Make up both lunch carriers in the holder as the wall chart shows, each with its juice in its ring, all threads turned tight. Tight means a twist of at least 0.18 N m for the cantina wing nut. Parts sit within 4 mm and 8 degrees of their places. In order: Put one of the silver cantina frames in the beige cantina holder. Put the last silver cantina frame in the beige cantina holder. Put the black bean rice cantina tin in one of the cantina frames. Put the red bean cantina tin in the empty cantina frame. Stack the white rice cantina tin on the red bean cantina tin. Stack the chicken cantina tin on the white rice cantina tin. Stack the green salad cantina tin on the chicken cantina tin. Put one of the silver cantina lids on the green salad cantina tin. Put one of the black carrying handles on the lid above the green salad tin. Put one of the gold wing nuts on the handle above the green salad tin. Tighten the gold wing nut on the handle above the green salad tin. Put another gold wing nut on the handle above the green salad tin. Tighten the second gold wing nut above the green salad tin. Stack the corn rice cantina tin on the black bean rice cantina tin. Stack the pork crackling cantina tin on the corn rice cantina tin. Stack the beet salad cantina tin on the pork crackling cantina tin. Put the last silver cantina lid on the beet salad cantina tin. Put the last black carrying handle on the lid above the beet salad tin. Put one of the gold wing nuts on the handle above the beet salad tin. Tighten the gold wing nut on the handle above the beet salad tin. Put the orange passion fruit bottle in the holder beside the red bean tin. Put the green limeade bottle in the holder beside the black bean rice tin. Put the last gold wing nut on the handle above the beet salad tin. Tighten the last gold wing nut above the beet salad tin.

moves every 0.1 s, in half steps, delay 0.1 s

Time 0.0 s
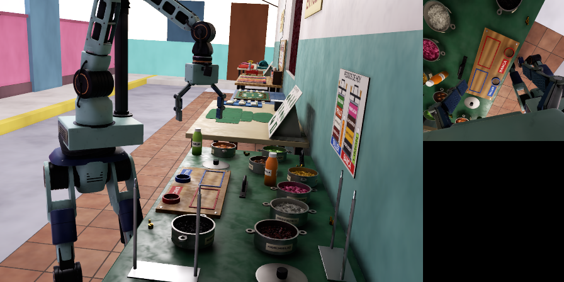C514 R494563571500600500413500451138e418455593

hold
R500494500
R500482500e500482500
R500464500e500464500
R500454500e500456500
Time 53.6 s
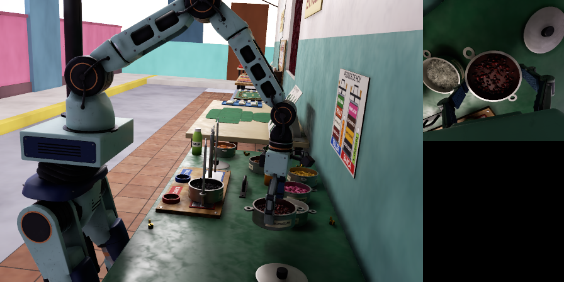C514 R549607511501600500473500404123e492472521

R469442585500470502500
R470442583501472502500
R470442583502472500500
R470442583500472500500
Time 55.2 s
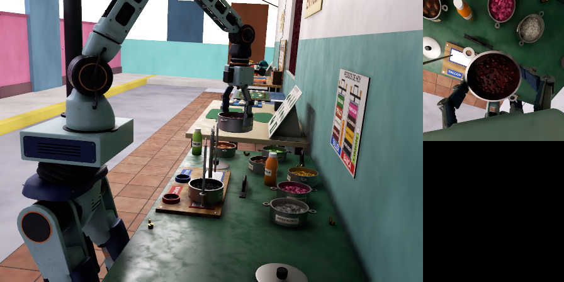C514 R523562583500600499555500416123e460449542

R464498598502466500500
R465504596500468500500
R465504596500468500500
R467502587502470500500
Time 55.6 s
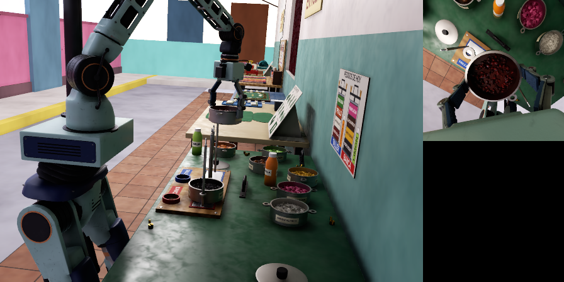C514 R515562605500600499574500433123e461453551

R475498570502476499500
R483498547502484499500
R489498528502490500500
R495498513
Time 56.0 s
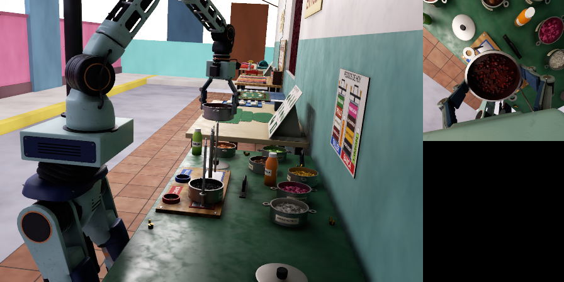C514 R510562618500600499584500446123e462455556

hold
hold
hold
hold
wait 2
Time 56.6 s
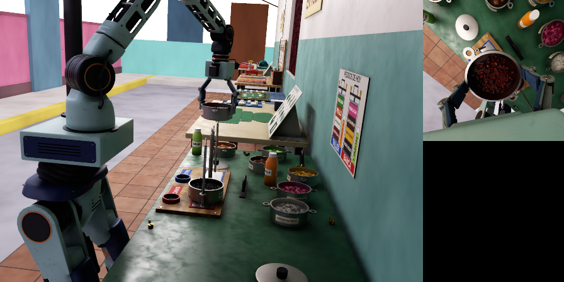C514 R510562619500600500584500446123e462455556

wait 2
R498510500
R499526498500502500500
R499542498
R500550500
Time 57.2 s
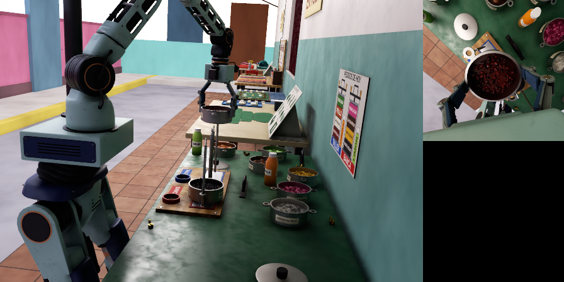C514 R510568619500600500584500446123e463457557

R500548500
R498540500
R500530500
R498522500
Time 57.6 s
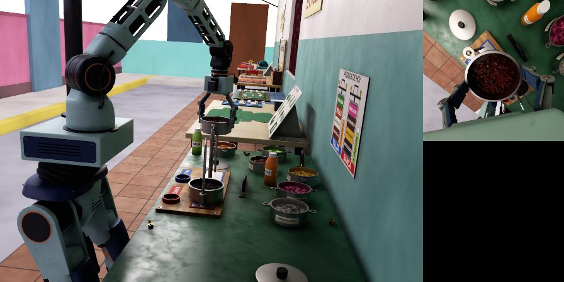C514 R510577619500600500584500446123e466460560

R498510500
hold
hold
hold
R500498500
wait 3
R500500500
R500504500
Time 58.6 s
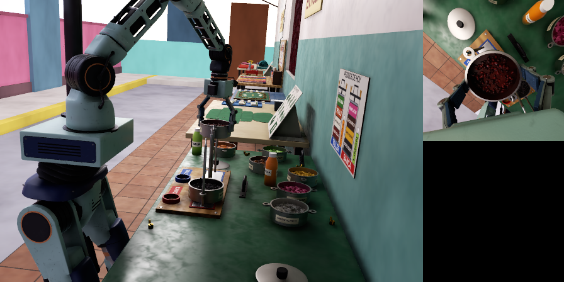C514 R510579619500600500584500446123e467461560

R500510500
R500512500
R500510498
R500504498
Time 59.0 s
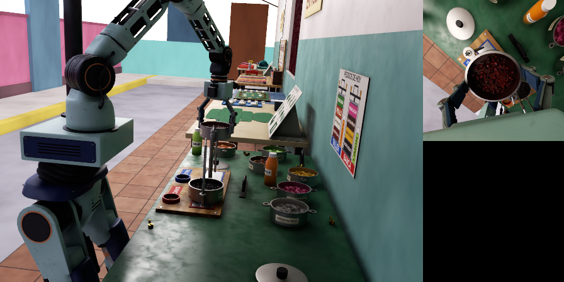C514 R510582619500600500584500446123e467462561

hold
hold
R500522500
R500550500
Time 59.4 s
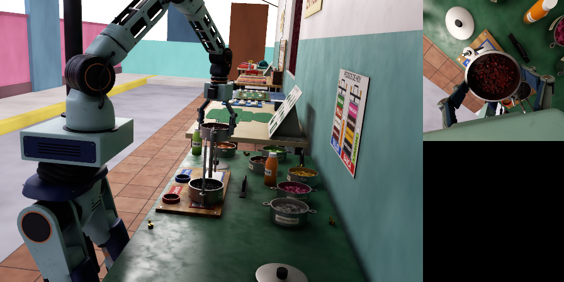C514 R510583619500600500584500446123e468463562

R498570500
R498574501
R498576501
R500576500
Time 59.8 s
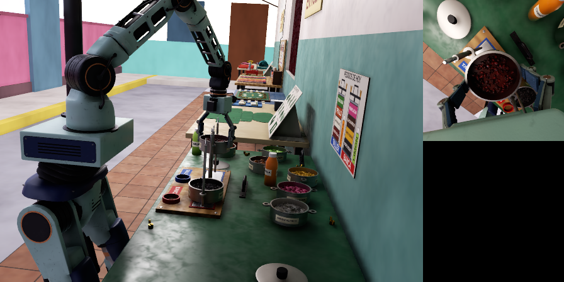C514 R510599619500600500584500446123e473471567

R500576498
R500574500
R498564500
R498550500
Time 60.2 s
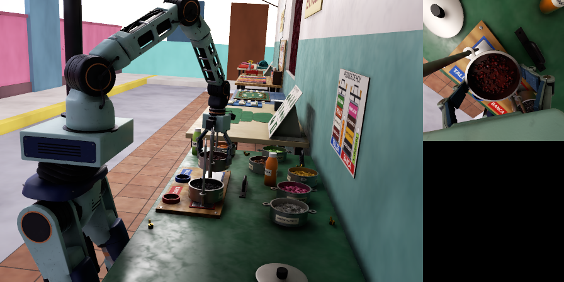C514 R510617619500600500584500446123e477481572

R500534500
R500522500
hold
hold
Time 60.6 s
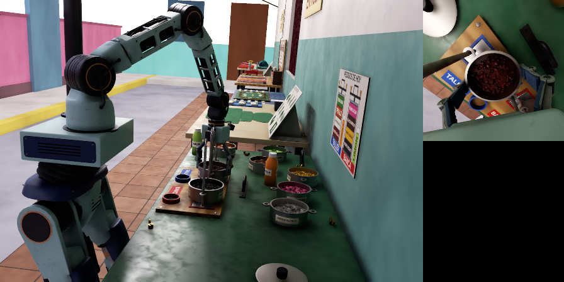C514 R510623619500600500584500446123e478485574

hold
R500502500500500500515
hold
R500502500
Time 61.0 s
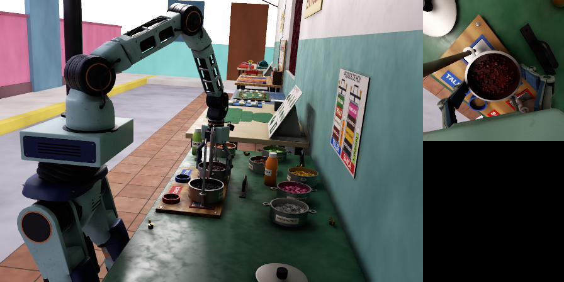C514 R510623619500600500584500446128e478485574

hold
hold
hold
R500476500
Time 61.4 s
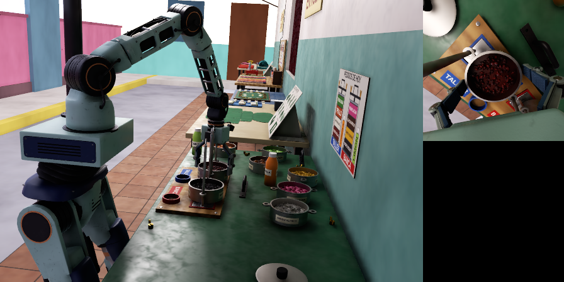C514 R510623619500600500584500446138e478485574

R500448500
R500426500
R500418500
R500416500
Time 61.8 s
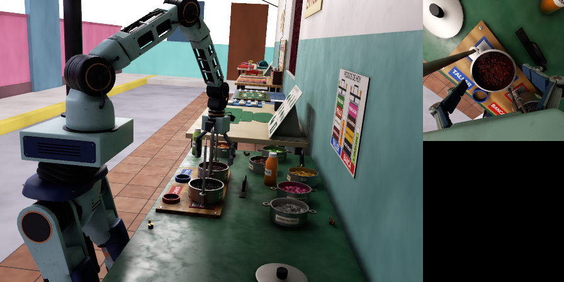C514 R510609619501600500584500446138e475475570

R504418499500498502500
R522438493500494502500e491474477
R545464484500488502500
R570494475500480502500
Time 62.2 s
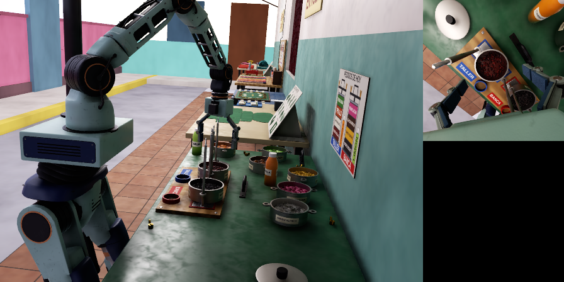C514 R514595618500600500587500450138e473469564

R590512468500472500500
R596522461500470500500
R595524457500468500500
R590524449500468498500
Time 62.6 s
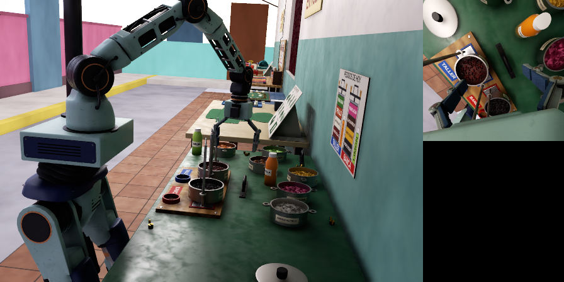C514 R534599609499600500595501470138e485478559

R588524443500468498500
R581524435500466498500
R574524429502466499500
R568524422502466499500
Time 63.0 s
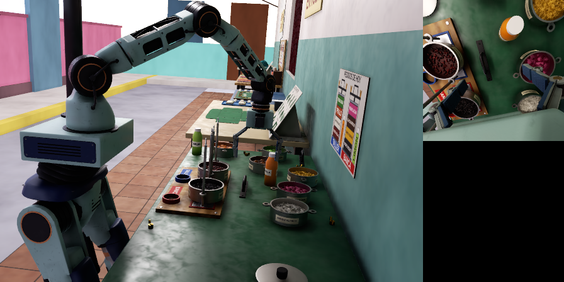C514 R552604595500600500600500496138e495487550

R561522418500466498500
R552524412500466500500
R545524408500466500500
R538522402500466498500
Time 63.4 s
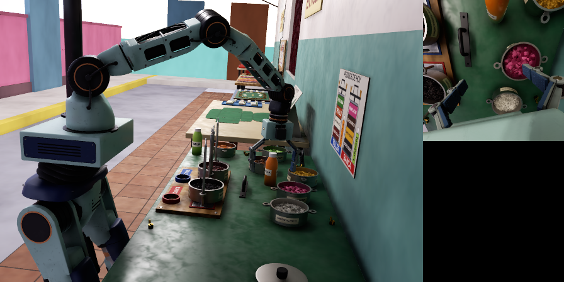C514 R564609576499600500598501522138e501492538

R528522400500468498500
R520522400500470498500
R515520401500470500500
R509518412500474500500
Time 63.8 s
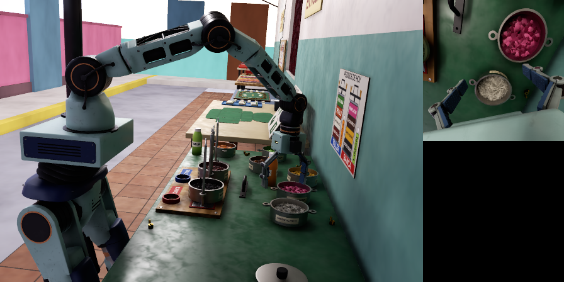C514 R569614554500600500589500545138e504494524

R505514425500480500500
R504510450500486500500
R501506469500492500500
R501502488
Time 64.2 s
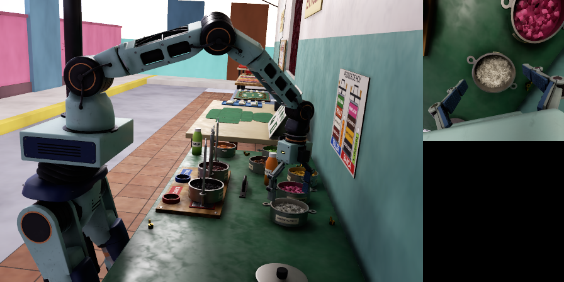C514 R570616542500600501583500555138e504495516

R501500496
hold
hold
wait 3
R502518499
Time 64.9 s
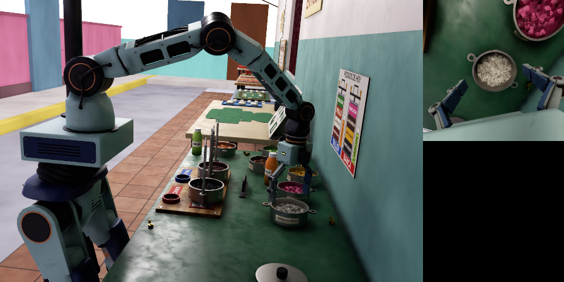C514 R570616542500600500584500555138e504495516

R502536499500498500500
R502542499
R500538500
R500530500
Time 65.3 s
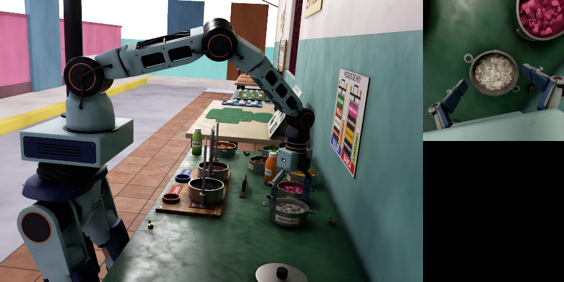C514 R571623541500600500583500556138e506501516

R500522500
R500510500
hold
hold
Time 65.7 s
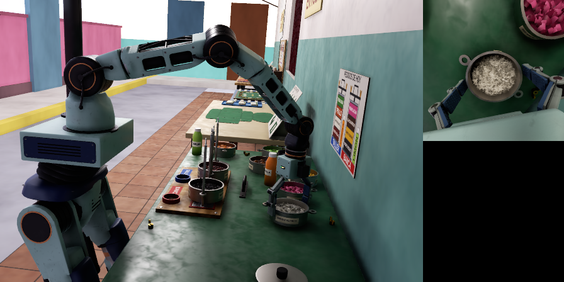C514 R570627541500600500583500556138e507503516

hold
R500500500500500500460
R500500500500500500460
R500500500500500500460
R500500500500500500460
